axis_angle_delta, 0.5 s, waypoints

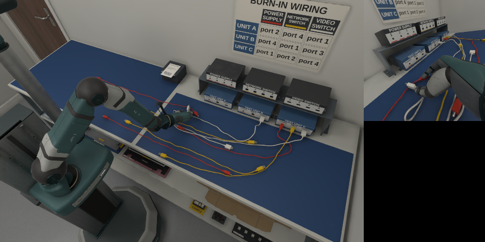R 283 599 904, -27 77 -58, 95 33 0, 16, tips 15 25 124, 15 69 125, 6 43 75. Base. Camera 728 -47 1819, -37 50 -78, 86 49 -10

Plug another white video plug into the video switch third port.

position: -1.3 3.4 -2.3; rotation: 0.00 -0.02 1.00 1.8; gripper: 1.7; thumb: 0.0 -0.1 -0.1; index: 0.0 0.0 0.0; middle: 0.0 0.0 0.0
base: 0.0 0.0 0.0
